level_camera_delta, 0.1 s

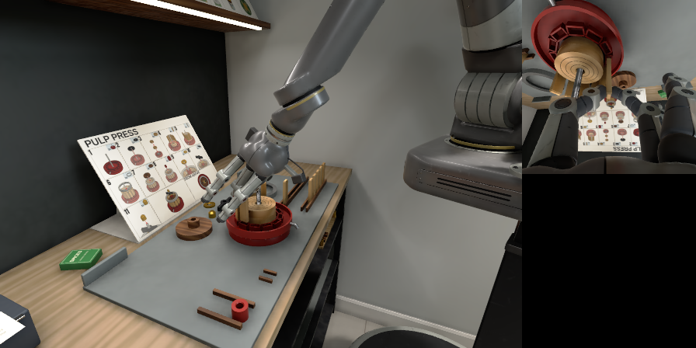R -45 288 640, -43 85 31, -62 -3 -78, 3, tips 0 -15 175, 30 98 175, 0 12 177, -30 95 177. Base. Camera 429, -1 35 94, 100 2 0

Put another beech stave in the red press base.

R500510499500500500497t500513494i500500500m500480491r500500500 B500500500
